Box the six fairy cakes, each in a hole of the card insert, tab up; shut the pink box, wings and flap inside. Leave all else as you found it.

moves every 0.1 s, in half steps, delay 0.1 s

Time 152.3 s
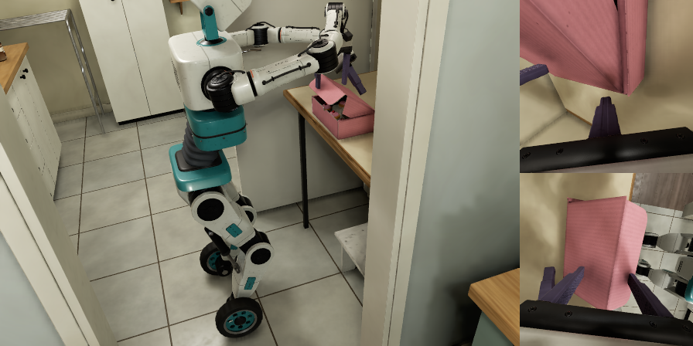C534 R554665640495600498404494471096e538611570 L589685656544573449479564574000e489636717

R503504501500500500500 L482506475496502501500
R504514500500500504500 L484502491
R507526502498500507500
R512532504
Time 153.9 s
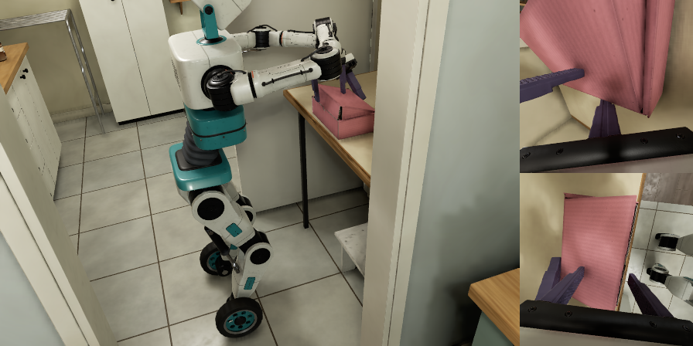C534 R552675639509600502405509471096e540614563 L587687648542572444479567571000e490637716

R464498490496500512500 L501498502
R476514492 L504476509
R483528494 L503450518
R490534495 L486434531
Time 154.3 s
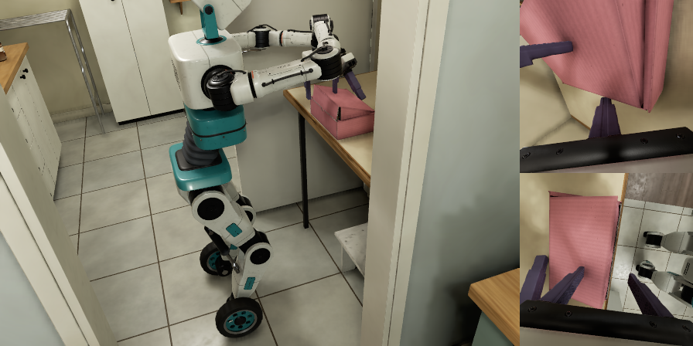C534 R544674637501600501404501471096e540614562 L587685649542572444479567571000e490636716

R492532497 L463432544
R495532498499500503500 L448434550e455466551
R497528499 L443440547e449466552
R497518499e500506500 L449450541
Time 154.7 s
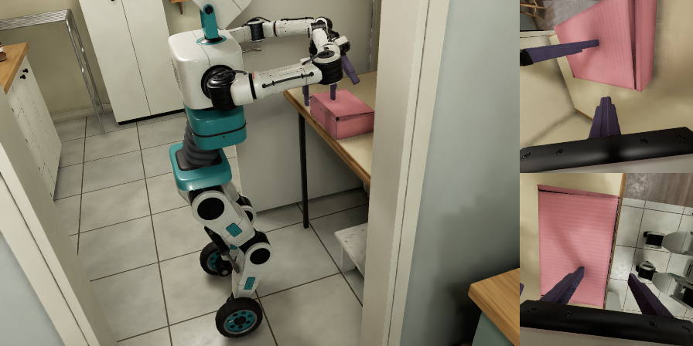C534 R543680636501600501404501471096e541617561 L580670658542572445479567571000e483630725

Re499496503 L461462532
L479476517
hold
hold
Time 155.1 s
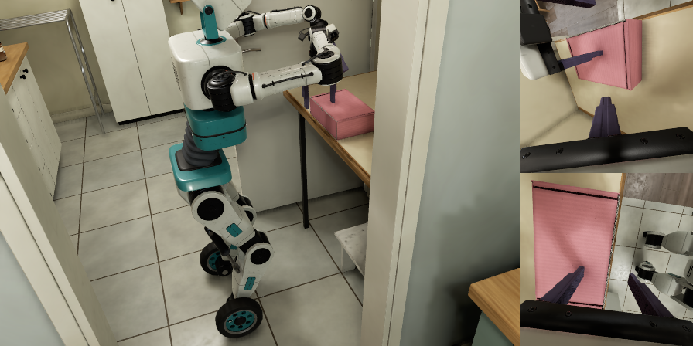C534 R543683636500600500404500471096e541617561 L572662665542572445479567571000e475626731

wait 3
R502502499
R503502501
hold
hold
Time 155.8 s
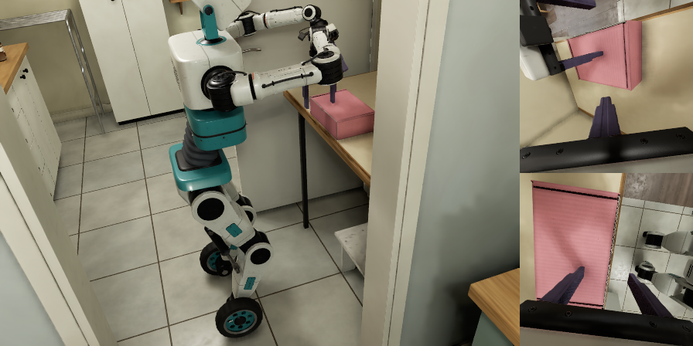C534 R543682636500600500404500471095e541617561 L572662665542572444479567571000e475626731

R502476499
R501448497
R500428483
R501420463
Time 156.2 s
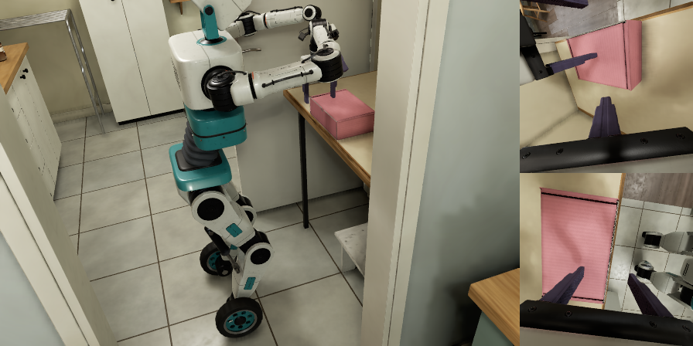C534 R543675636500600500404500471096e541615561 L572662665542572444479567571000e475626731

R500424444
R500434432
R501448435
R500460451
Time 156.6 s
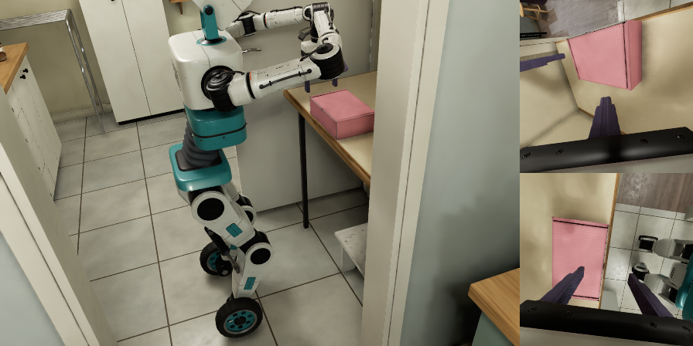C534 R543659623500600501404501471096e540608551 L572662665542572444479567571000e475626731

R499478475
R499494492e498490494
hold
hold
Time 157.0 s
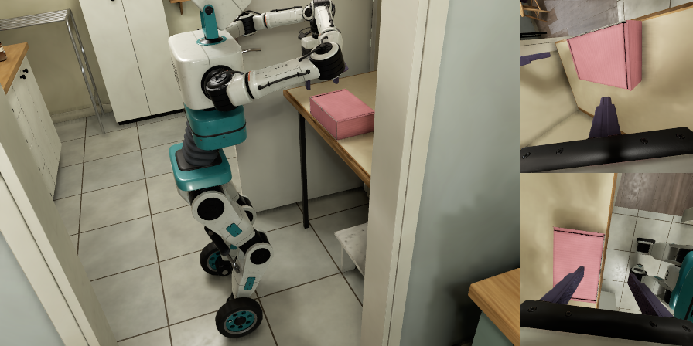C534 R543655618500600500404500471096e539606545 L572662665542572444479567571000e475626731

L500502500500500500540
L500500500500500500540
L500500500500500500540
L500500500500500500540
L500500500500500500540
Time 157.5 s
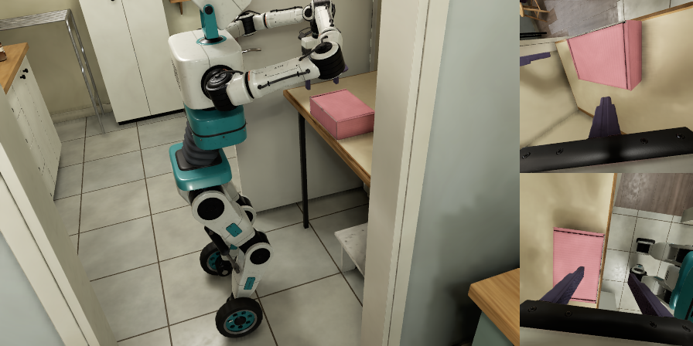C534 R543655618500600500404500471096e539606545 L572662665542572444479567571006e475626731

L500500500500500500533
hold
hold
hold
